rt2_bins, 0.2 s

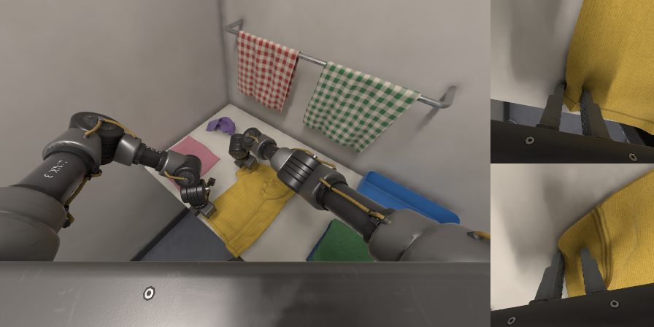R 608 -8 18, 20 -16 -97, -64 -77 0, 23. L 375 164 14, 0 -1 -100, -64 -77 1, 22. Base. Head 0 56. Camera 120 0 758, 56 0 -83, 0 -100 0

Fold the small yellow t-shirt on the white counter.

0 126 126 127 128 128 128 214 127 127 128 129 128 128 215 128 128 128 128 128
